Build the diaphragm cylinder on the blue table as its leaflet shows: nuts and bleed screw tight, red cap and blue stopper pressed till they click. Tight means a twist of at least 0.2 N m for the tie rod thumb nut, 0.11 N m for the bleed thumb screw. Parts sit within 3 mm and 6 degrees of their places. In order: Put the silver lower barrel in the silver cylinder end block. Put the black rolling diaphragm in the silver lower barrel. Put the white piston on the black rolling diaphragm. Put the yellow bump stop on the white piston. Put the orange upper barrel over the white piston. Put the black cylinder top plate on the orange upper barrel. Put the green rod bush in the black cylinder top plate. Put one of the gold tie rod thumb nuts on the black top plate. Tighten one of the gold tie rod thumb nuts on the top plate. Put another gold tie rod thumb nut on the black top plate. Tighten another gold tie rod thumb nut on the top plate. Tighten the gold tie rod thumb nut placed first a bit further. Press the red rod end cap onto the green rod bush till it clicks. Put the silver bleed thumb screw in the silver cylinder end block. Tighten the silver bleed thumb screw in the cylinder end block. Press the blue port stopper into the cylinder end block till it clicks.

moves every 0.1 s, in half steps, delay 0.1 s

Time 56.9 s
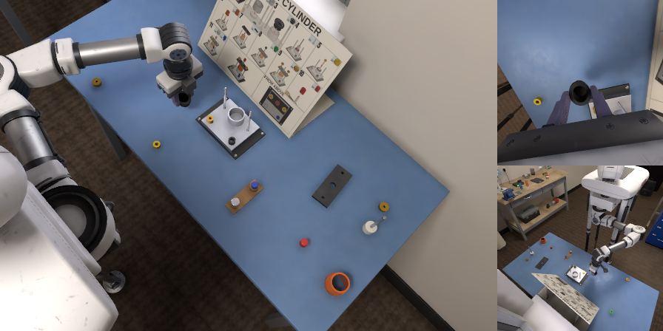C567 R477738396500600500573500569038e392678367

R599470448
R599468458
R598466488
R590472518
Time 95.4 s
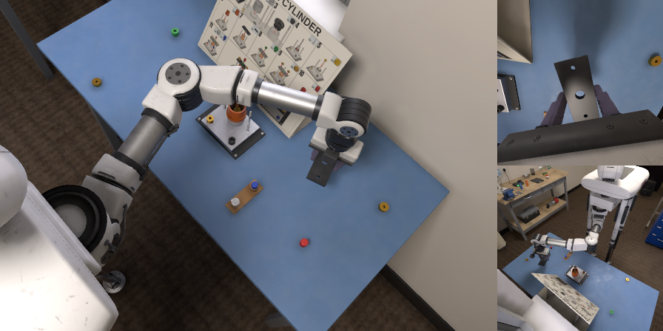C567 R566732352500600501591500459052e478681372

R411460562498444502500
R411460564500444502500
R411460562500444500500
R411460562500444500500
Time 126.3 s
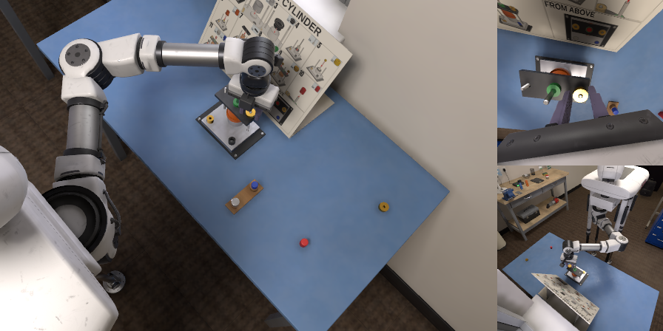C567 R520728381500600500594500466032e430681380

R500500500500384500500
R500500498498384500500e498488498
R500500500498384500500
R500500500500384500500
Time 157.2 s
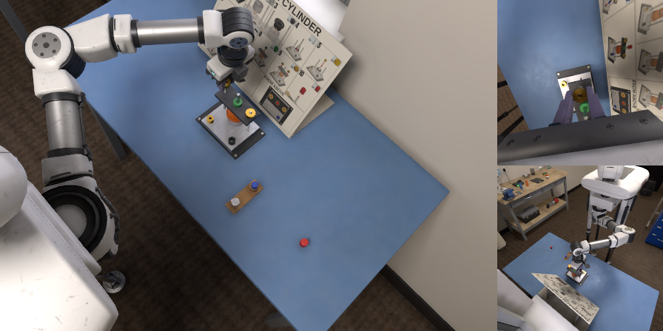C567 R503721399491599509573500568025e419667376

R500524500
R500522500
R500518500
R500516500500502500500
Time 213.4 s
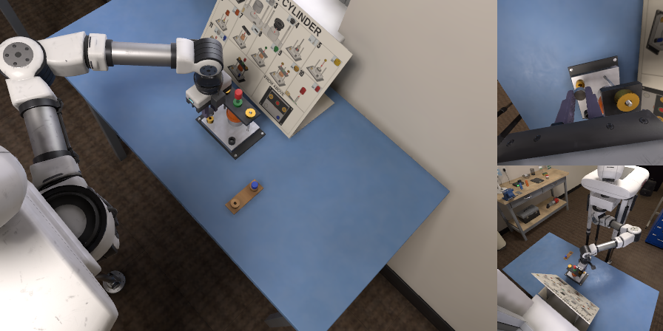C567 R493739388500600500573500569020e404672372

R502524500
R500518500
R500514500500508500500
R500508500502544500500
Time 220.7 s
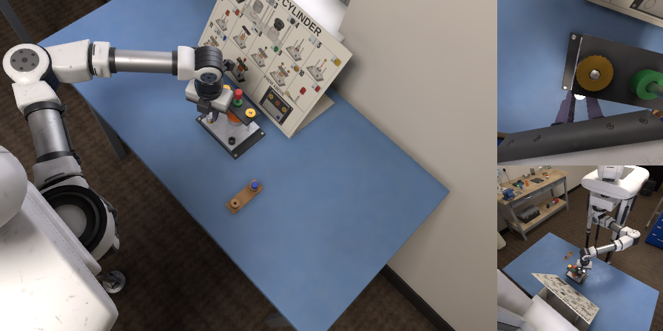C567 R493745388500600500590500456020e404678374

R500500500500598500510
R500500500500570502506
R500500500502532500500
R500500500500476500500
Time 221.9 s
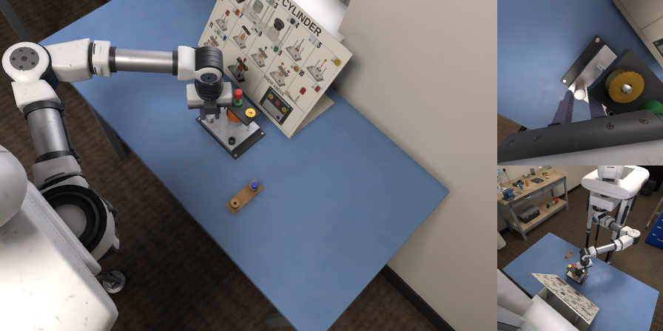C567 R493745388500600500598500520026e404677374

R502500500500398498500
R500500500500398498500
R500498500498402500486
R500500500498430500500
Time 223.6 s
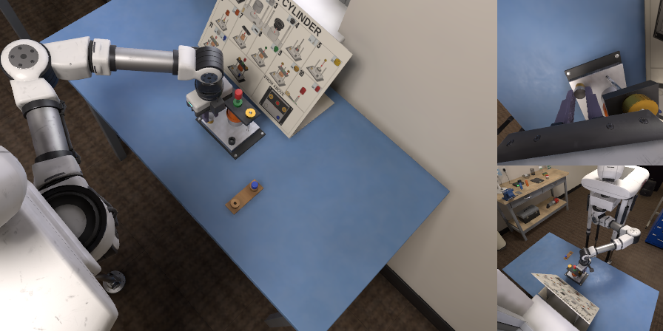C567 R493745388500600500585500552020e405675373

R500500502500602500500
R500500502500602500500
R500500502502602500500
R500500502502602500500
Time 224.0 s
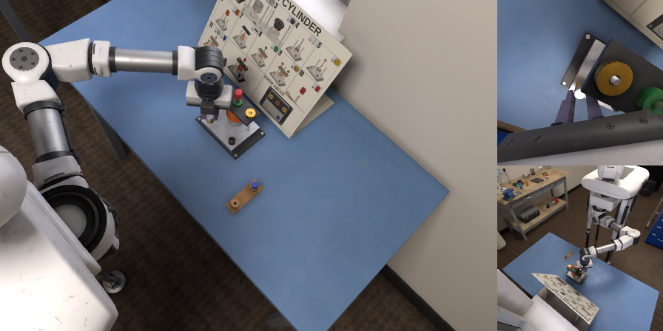C567 R493745388500600500598500482020e404678374

R500500502502602500500
R502500502502598500510e502514502
R502500500502570500506
R502500500500532500500
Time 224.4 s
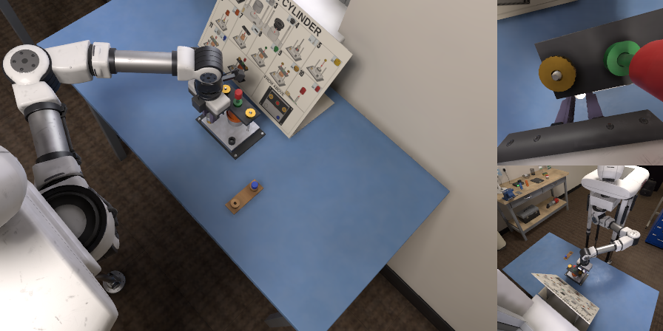C567 R493745388500600500562500422020e404680374

R500500500500474500500
R500500500500428500500
R500500500500402500500
R500500500500398500500
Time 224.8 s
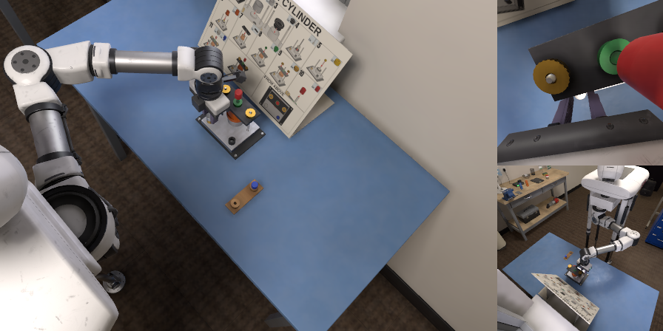C567 R493745388500600500569500428026e404680374

R500500500500398500500
R500500500500398500500
R500500500498398498500
R500500500498398498500
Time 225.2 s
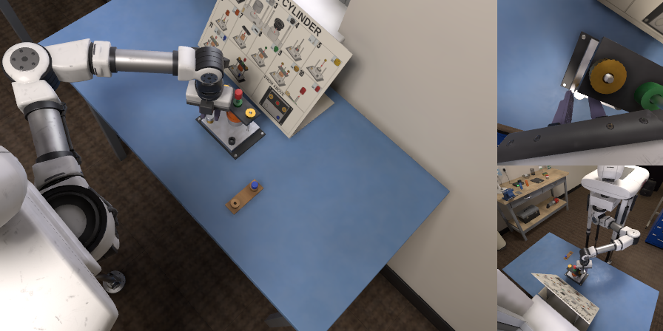C567 R493745388499600500600501492026e405677374

R500500500500398500500e500498500
R500500500500398500500
R500500500500398500500
R500500500500402500486
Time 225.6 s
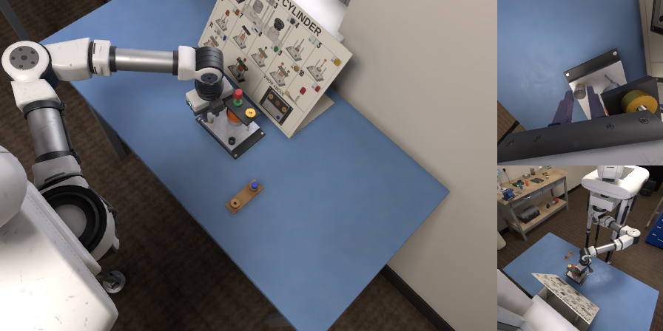C567 R493745388500600500580500560026e405676373

R500500500500430500500
R500500500500468498500
R500500500500526498500
R500500500500572500500
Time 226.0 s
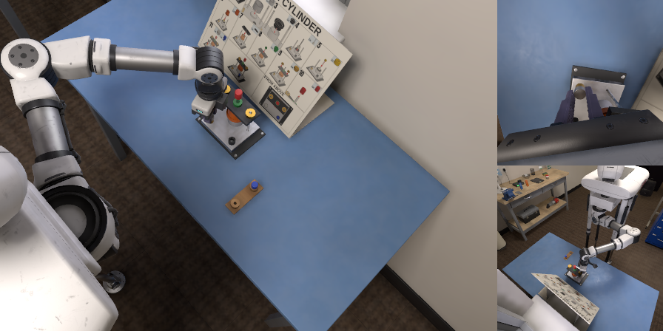C567 R493745388500600500541500591021e405674373

R500500500500598500500
R500500500500602500500
R500500500502602500500
R500500500502602500500
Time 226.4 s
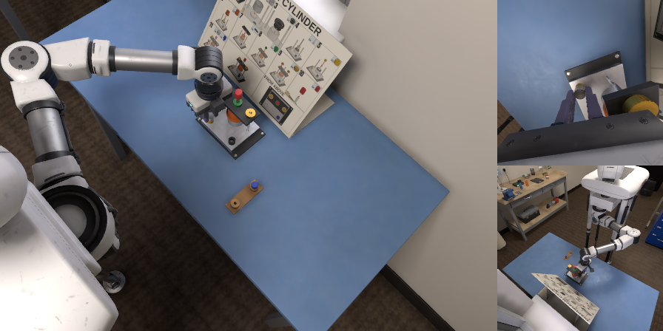C567 R493745388500600500585500552020e404676373

R500500500502602500500
R500500500500602500500
R500500500500602500500
R500500500502602500500
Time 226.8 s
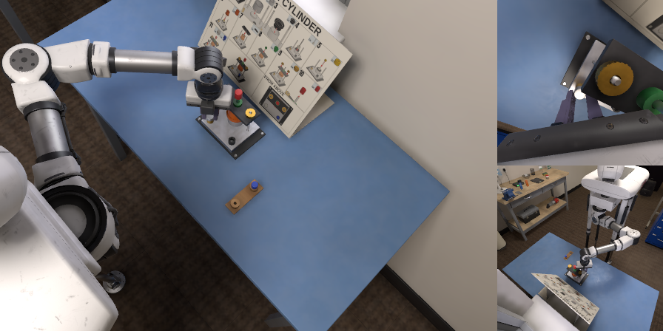C567 R493745388500600500598500482020e404679374

R500500500502604500500
R500500500502598502510
R500500500500570502506
hold
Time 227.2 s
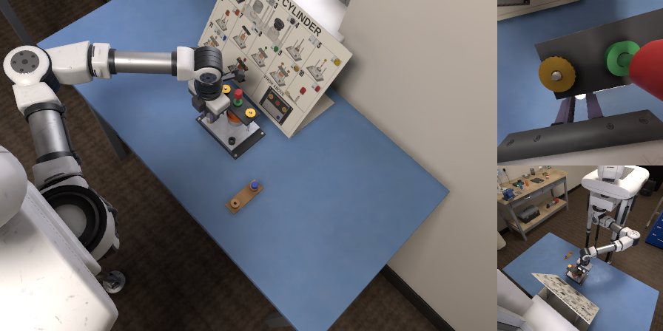C567 R493745388500600500562500422020e404680374

R500500500500474500500
R500500500500428500500
R500500500500402500500
R500500500500398500500
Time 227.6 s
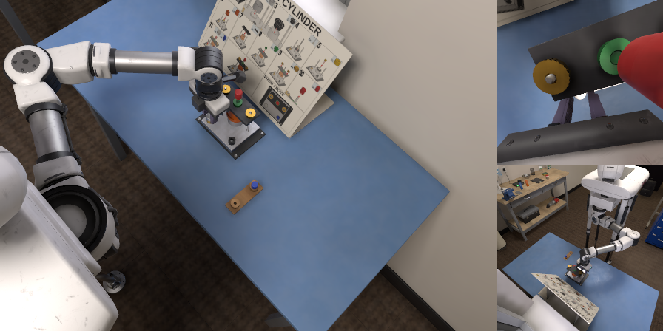C567 R493745388500600500569500428026e404680374

R500500500500398500500
R500500500500398498500
R500500500500398498500e498496498
R500500500498398500500
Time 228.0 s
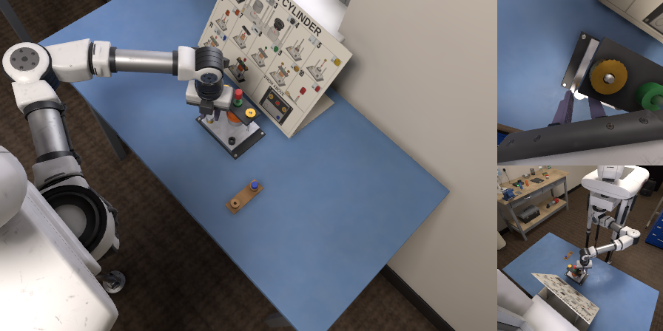C567 R493745388500600500600500492026e404677374

R500500500498398500500
R500500500500398500500
R500500500500398500500
R502500500500402498486
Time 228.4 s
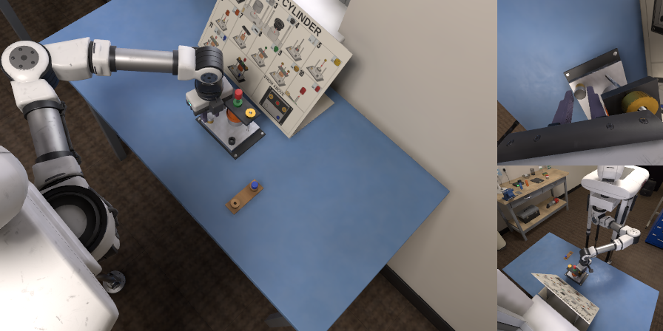C567 R493745388499600500580500561026e405675373

R500500500500430498500
R500500498500468500500
R500500500500526500500
R500500500500574500500
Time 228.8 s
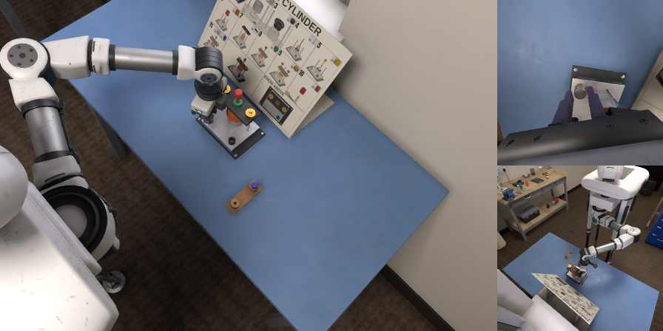C567 R493745388500600500541500591026e405673373

R500500500500598500500
R500500500500602500500
R500500500500602502500
R500500500500602502500
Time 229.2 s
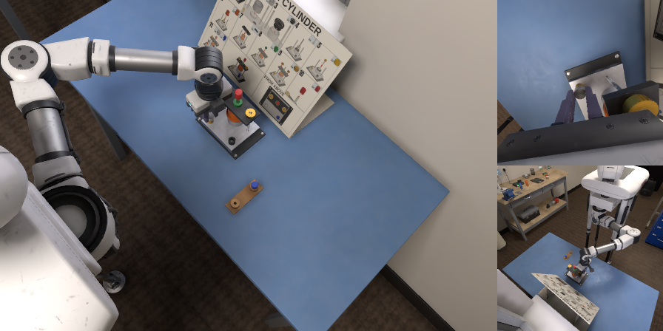C567 R493745388500600500585500552020e404676373

R500500500502602500500
R500500500500602500500
R500500500500602500500
R500500500500602500500
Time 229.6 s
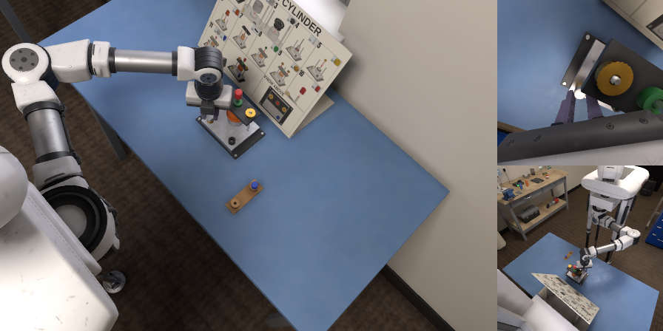C567 R493745388500600500598500482020e404678374

R500500500502602500500
R500500500502598500510
R500500500502570500506
R500500500500538500500
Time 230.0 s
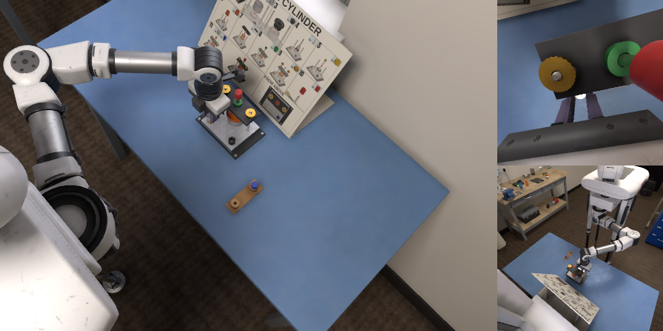C567 R493745388500600500562500422020e404680374

R500500500500516500500
hold
hold
hold
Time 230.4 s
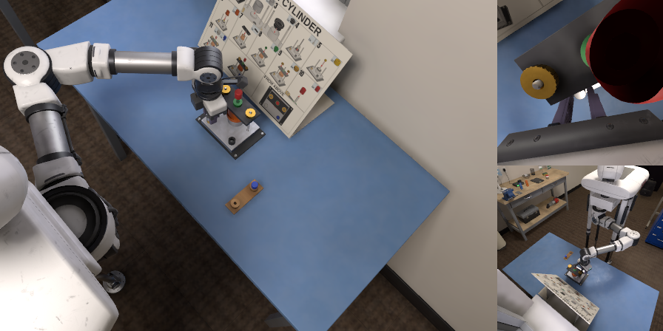C567 R493745388500600500547500412026e404681374

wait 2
R500500500500458500500
R500500500500418500500
R502500500500400500500
R502500500500398500500e504498502
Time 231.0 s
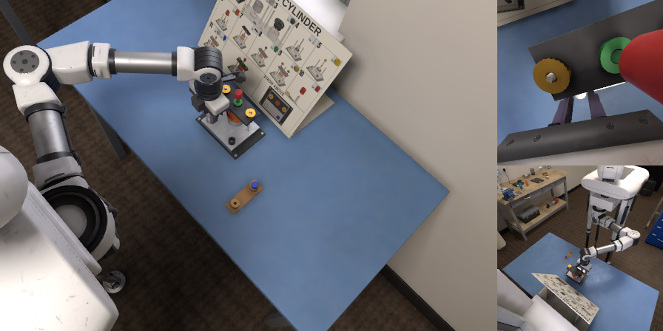C567 R493745388500600500570500428026e404680374

R500500500498398500500
R500500500498398498500
R500502500500398498500
R500500500500398500500
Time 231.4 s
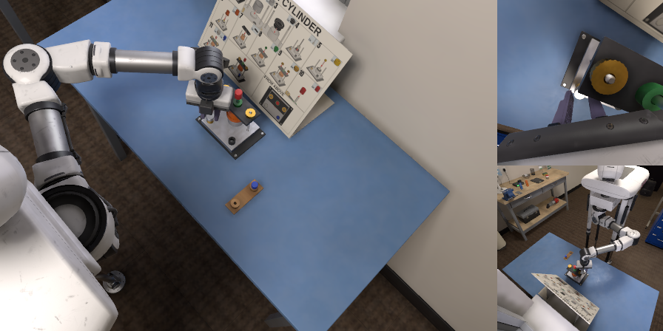C567 R493745388500600500600500492026e404679374

R500500500498398500500
R500500500498398500500
R500500500500398500500
R500500500500402500486
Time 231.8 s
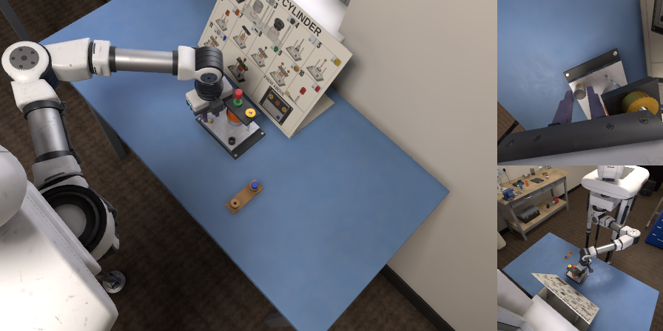C567 R493745388500600500579500561026e404676373

R500500500500430500500
R500500500
R500500500500526500500
R500500500500572500500
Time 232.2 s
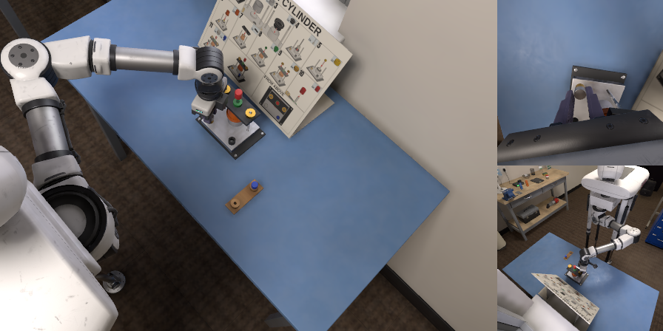C567 R493745388499600500541500591021e405674373

R500500500500596500500
R500500500500602500500
R500500500500604500500
R500500500500602500500
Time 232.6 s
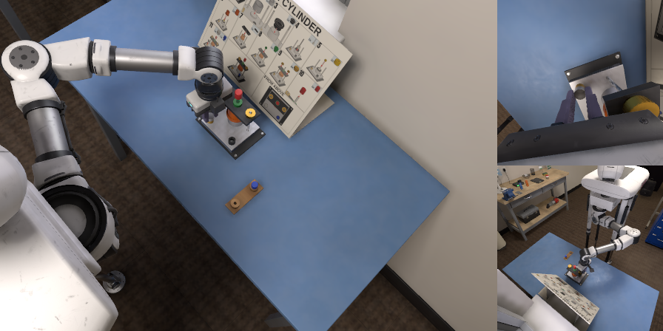C567 R493745388500600500585500552020e405676374

R500500500500602500500
R500500500502602500500
R500500500502602500500
R500500500500602500500
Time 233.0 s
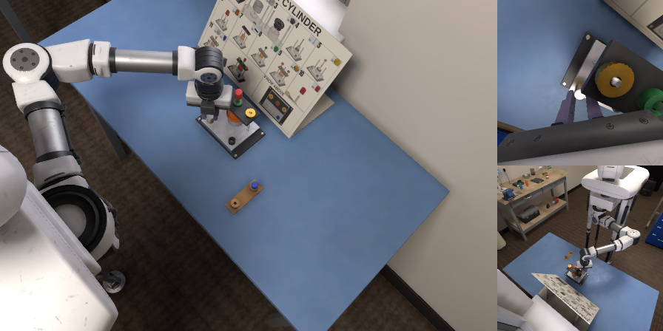C567 R493745388500600500598500482020e404678374

R500500500500602500500
R500500500502598500510
R500500500502570500507
R500500500500532500500
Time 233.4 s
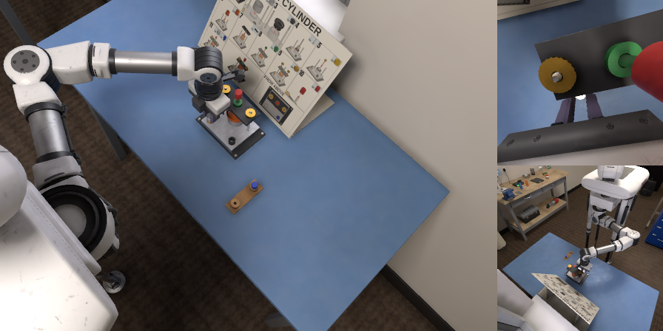C567 R493745388500600500562500422020e404680374

R500500500500476500500
R500500500500428500500
R500500500500402500500e502496500
R500500500498396500500
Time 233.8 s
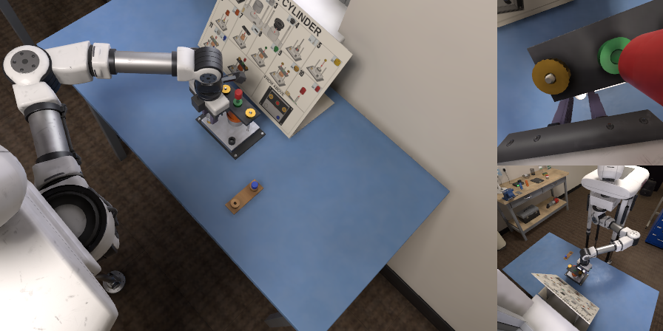C567 R493745388500600500569500428027e404680374

R500500500498398500500
R500500500500398500500
R502500500500398500500
R500500500500398500500
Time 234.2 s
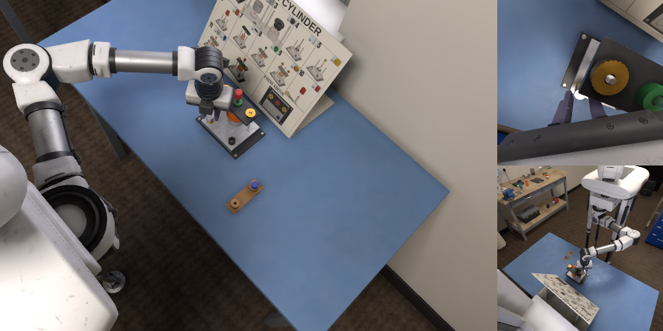C567 R493745388500600500600500492027e404678374

R500500500498398500500
R500500498498398498500
R500500500500398498500
R500500500500402500485
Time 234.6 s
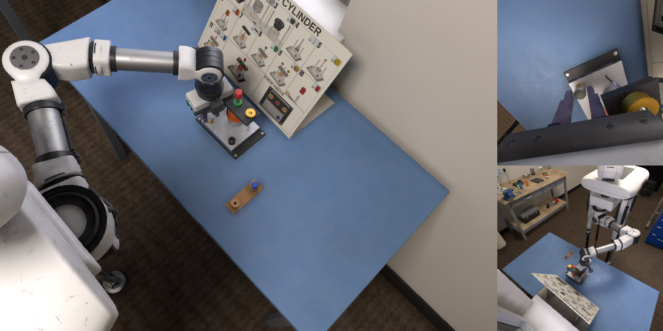C567 R493745388500600500580500561027e405676373

R500500500500430500500
R500500500500468500500
R500500500500526500500
R500500500500574500500
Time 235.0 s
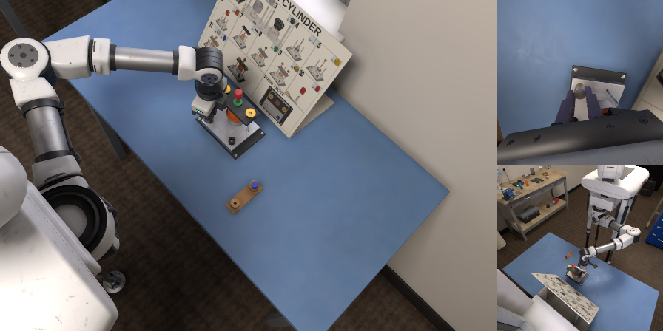C567 R493745388500600500541500591020e405674373

R500500500500598500500
R500500500500602500500
R500500500502602500500
R500500500502602500500
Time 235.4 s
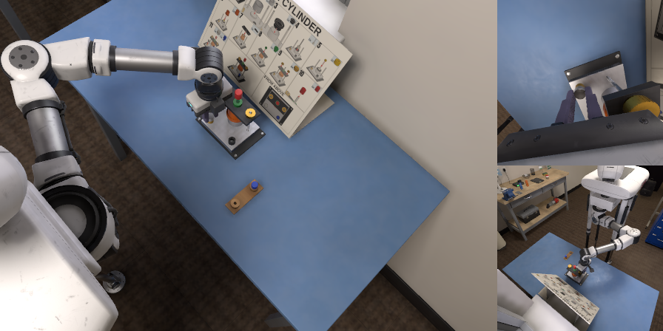C567 R493745388500600500585500552020e405676373

R500500500500602500500
R500500500500602500500
R500500500502602500500e500520502
R500500500502602500500
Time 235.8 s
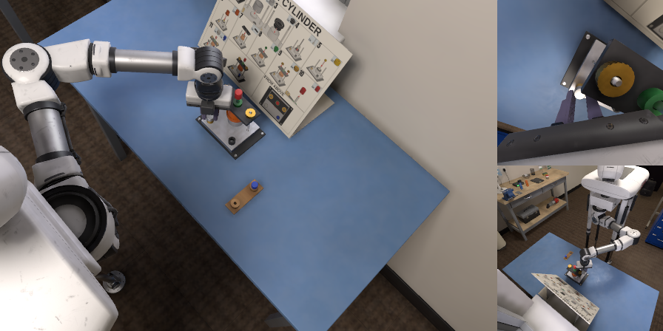C567 R493745388500600500598500482020e404678374

R500500500500602500500
R500500500500598502510
R500500500502570500507
R502500500502532500500
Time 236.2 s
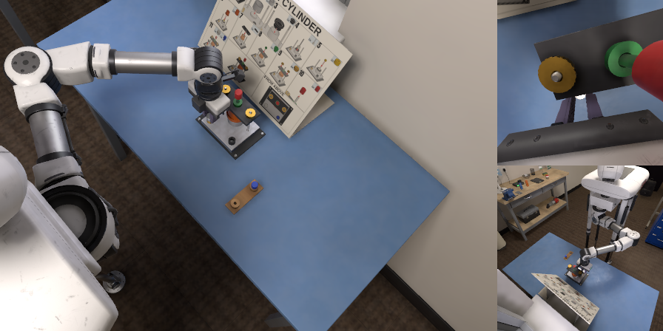C567 R493745388500600500562500422020e404681374

R502500500500476500500
R500500500498428500500
R498500500500402500500
R498500500500396500500
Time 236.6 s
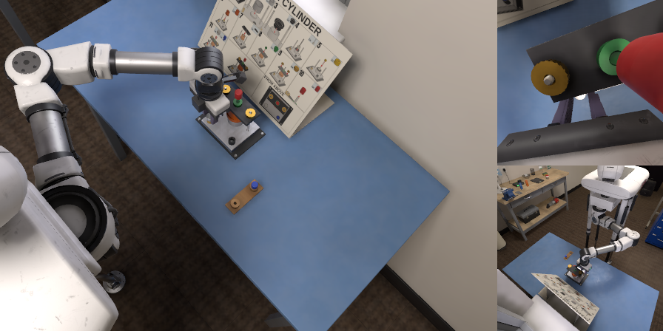C567 R494745388500600500569500428027e404681374

R500500500500398500500
R502500500498398498500
R502500500500398498500
R500500500500398500500
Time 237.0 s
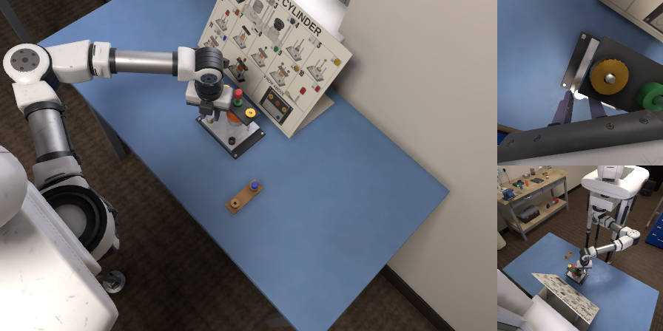C567 R493745388500600500600500492027e404678374

R500500500498398500500
R500500500498398500500
R500500500500398500500
R500500500500402500485
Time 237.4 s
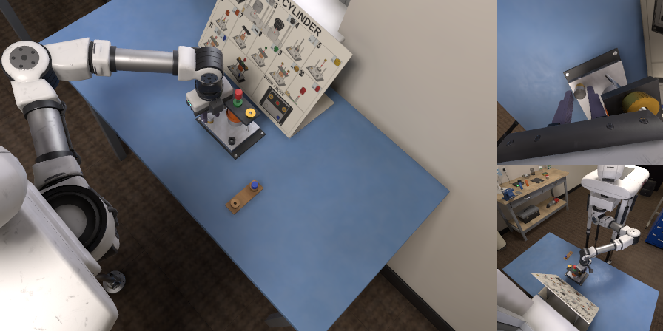C567 R493745388500600500579501561027e405676373

R500500500500430498500
R500500500500462498500
R500500500500486500500
hold
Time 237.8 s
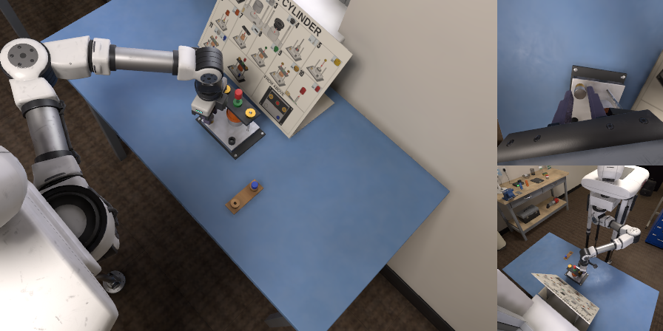C567 R493745388500600500540500592024e405674373

hold
R500500500500500500500
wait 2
R500500500500540500500
R500500500500580500500
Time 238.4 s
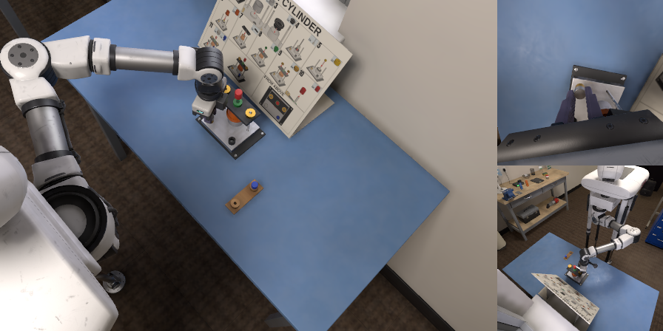C567 R493745388500600500540500592020e405673373

R500500500500600500500
R500500500500602500500
R500500500500602500500e498520502
R500500500502602500500
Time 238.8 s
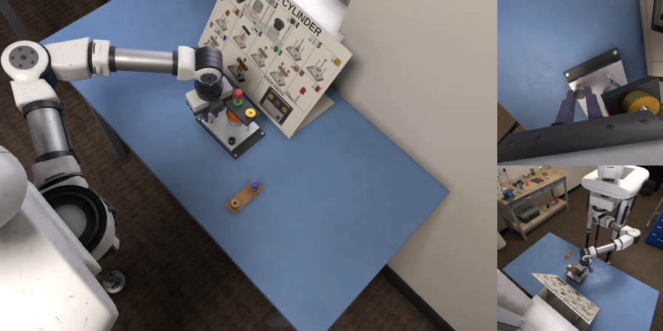C567 R493745388500600500590500544020e404676373

R500500500502602500500
R500500500502604502500
R500498500500604502500
R500498500500602500500
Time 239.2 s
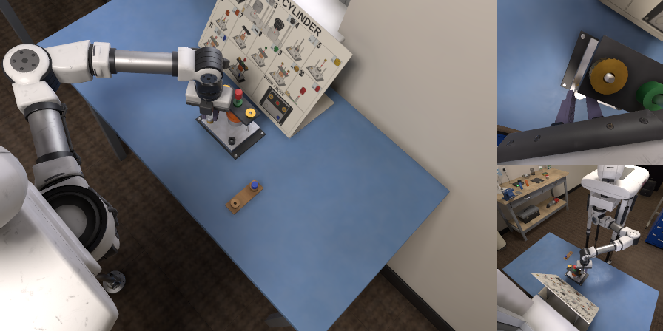C567 R493745388500600500596500473020e404679374

R500498500500602500500
R500498500502596500510
R500498500502570500507
hold
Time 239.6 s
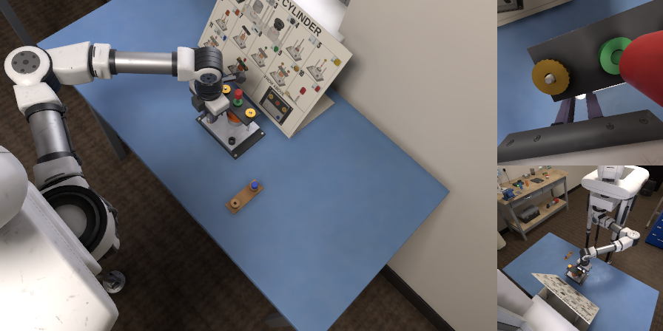C567 R493745388500600500557500418020e404681374

R500500500500476500500
R500500500498430500500
R500500500498404500500
R500500500500398500500
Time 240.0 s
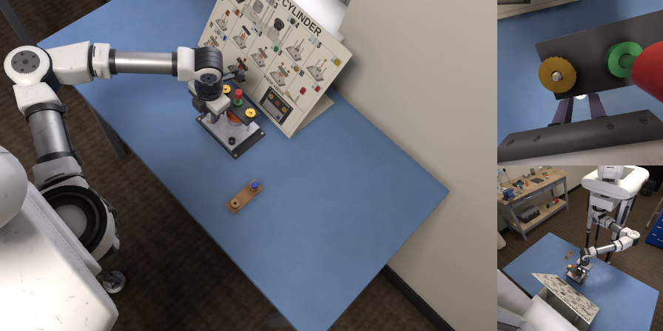C567 R493745388500600500575500434027e404680374

R500500500500398500500
R502500500500398498500
R500500500500398498500e502498500
R500500500498398500500
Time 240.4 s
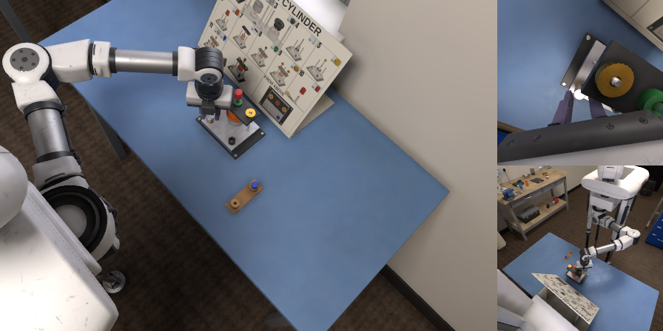C567 R494745388500600501600500501027e404678374

R500500500498398500500
R500500500500396500500
R500500498500396500500
R500500498500404498473
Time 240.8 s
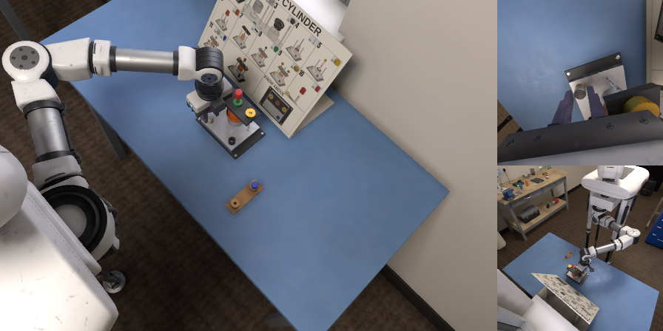C567 R493745388499600500573500568027e405676374

R500500500500432498500
R500500502500468500500
R500500502500524500500
R500500500500572500500
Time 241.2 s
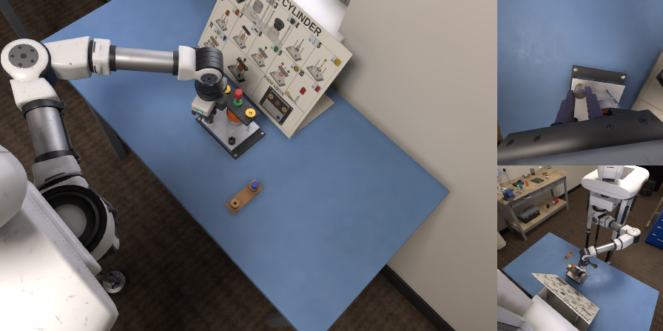C567 R493745388500600500542500591020e405674373

R500500500500596500500
R500500500500600500500
R500500500500602500500
R500500500502602500500
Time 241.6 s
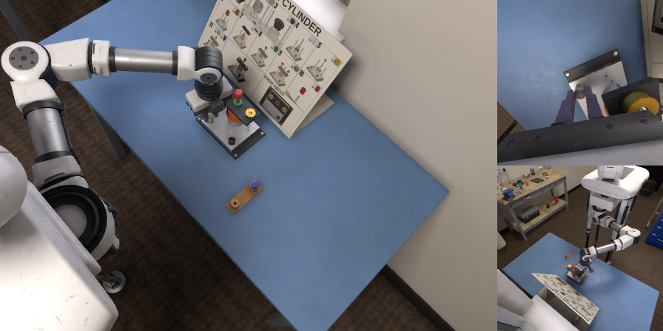C567 R493745388500600500589500546020e404676373

R500500500502600502500
R500500500500594502500
R500500500500562500500
hold
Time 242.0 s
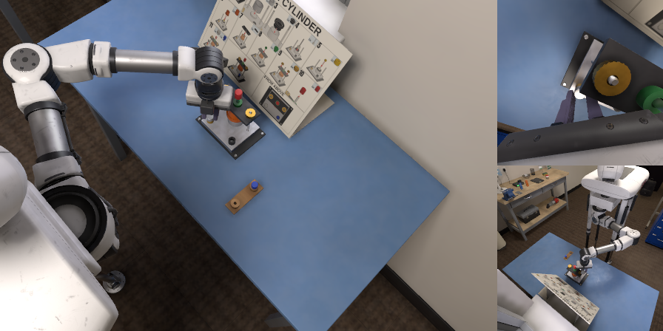C567 R493745388499600500598501481020e404678374

R500502500500506500500
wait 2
R500502500500502500510
R500502500500502500506
hold
